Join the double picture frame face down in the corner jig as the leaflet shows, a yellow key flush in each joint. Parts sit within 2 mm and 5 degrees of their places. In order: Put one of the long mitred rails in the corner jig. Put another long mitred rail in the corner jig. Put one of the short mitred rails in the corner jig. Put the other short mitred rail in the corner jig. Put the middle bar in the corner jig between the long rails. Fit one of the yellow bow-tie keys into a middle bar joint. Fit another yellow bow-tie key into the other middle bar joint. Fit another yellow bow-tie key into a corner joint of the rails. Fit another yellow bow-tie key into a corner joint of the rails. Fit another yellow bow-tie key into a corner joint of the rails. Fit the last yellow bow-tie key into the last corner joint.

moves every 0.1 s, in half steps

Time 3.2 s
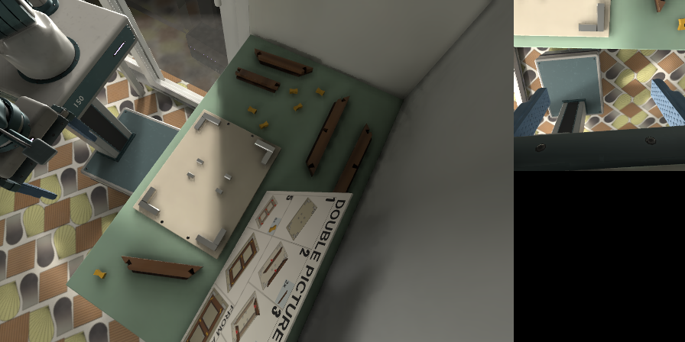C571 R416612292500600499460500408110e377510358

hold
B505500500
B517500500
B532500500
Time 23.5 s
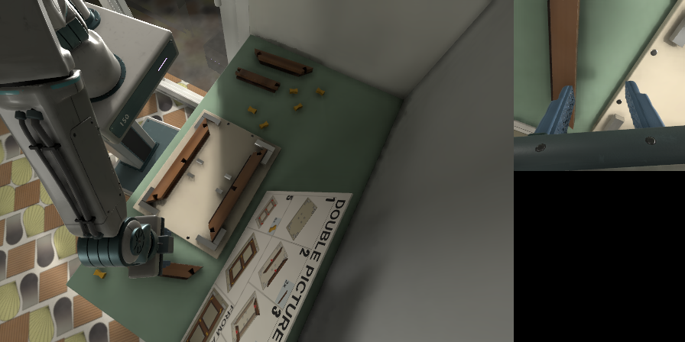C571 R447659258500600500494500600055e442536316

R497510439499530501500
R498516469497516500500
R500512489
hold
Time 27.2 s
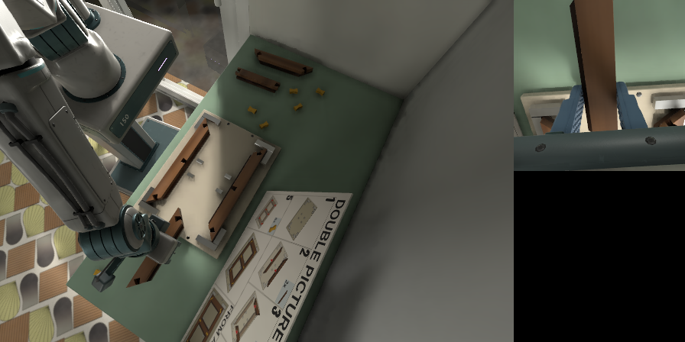C571 R447658262500600500409500541033e433531315

R504500535501420499500
R502500534501420499500
R502500534500422500500
R502498534500422500500
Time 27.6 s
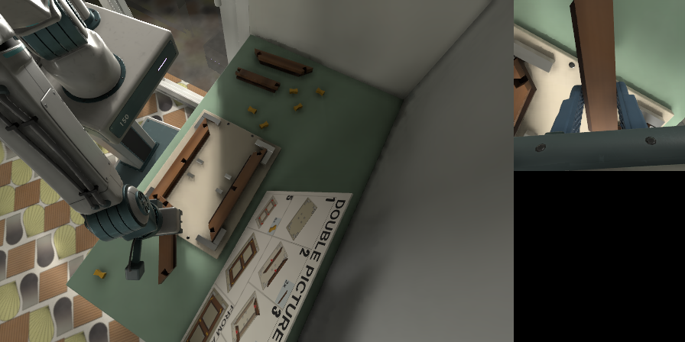C571 R448658268500600500401500490033e427527316

R502498534500420500500
R501500535500420500500
R501500535500422500500
R502500531500428500500
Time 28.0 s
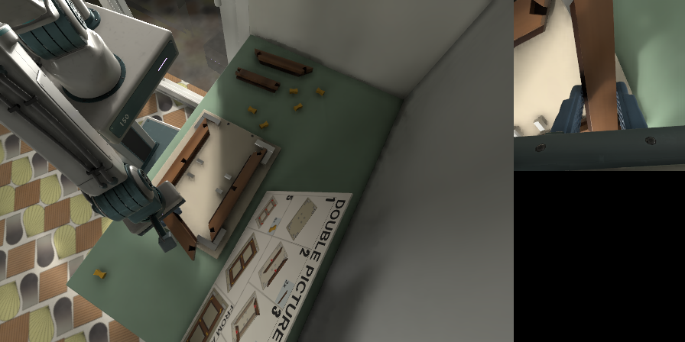C571 R448658276500600500424500435033e423525317

R504500527500438500500
R501500518500460500500
R501502510500480500500
R500504503500492500500
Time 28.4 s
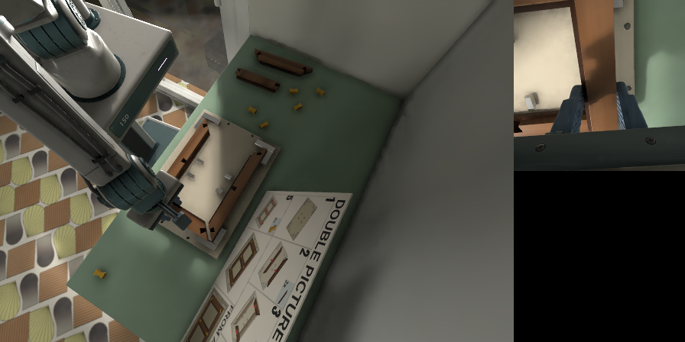C571 R449658280500600500449500414033e421524317

R500506500
R500504500
hold
hold
R500508500499498499500
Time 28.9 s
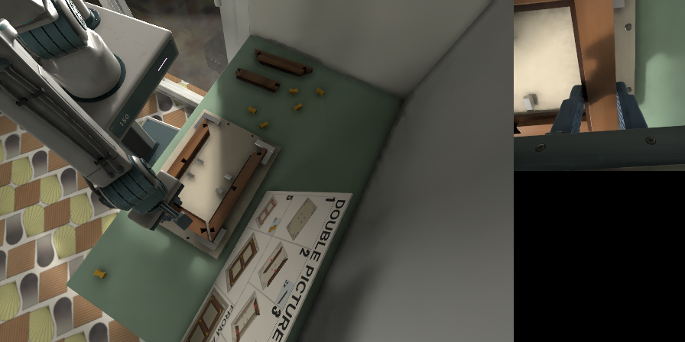C571 R449659280500600500450500414033e421525317

R501518499
R501520499499498499500
R501520499
R500520500
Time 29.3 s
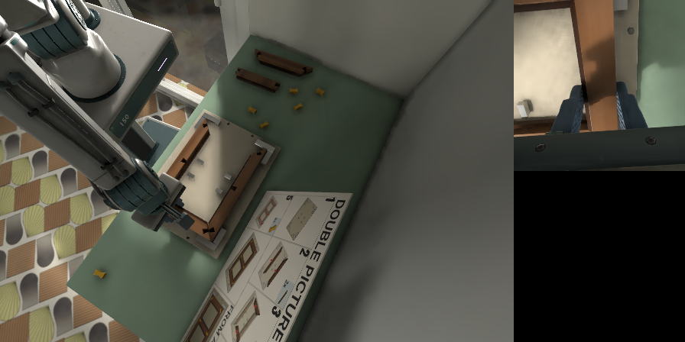C571 R449663280500600499451499413033e423527314

R500522500
R500520500
R500514500
R500508500
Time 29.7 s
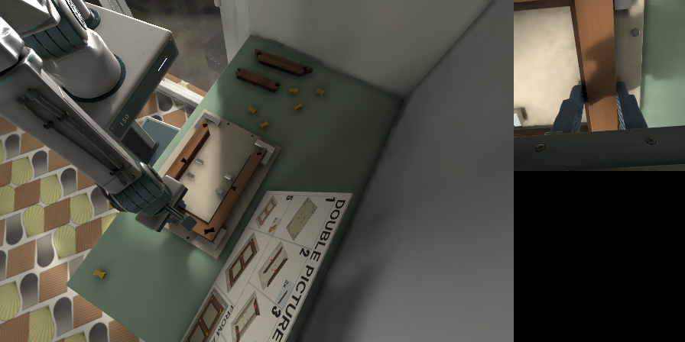C571 R449667280500600499451499413033e425529312

hold
hold
R500502500500500500510
hold
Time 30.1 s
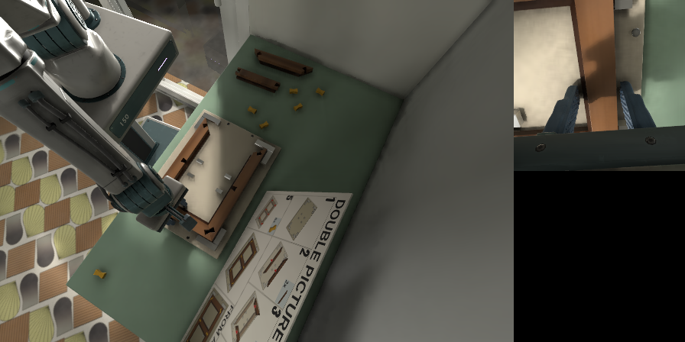C571 R449668280500600499451499413044e425530311

R500500500
hold
R500490500
R500474500
R507462513500500500511
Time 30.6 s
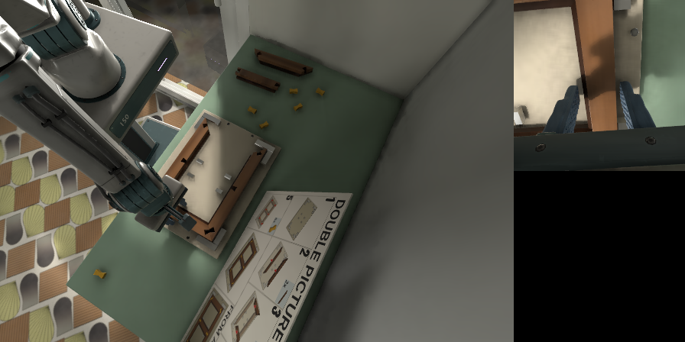C571 R449665280500600499451499413043e424528313

R516458534
R534468561500498500500
R549486589
R559498610500496500500
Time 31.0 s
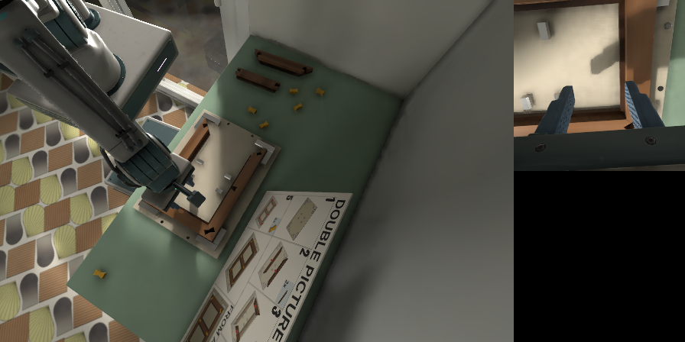C571 R454659290501600499452499413054e426522323

R563500617
R563500617501498501500
R563500617501498501500
R564500619500496500500
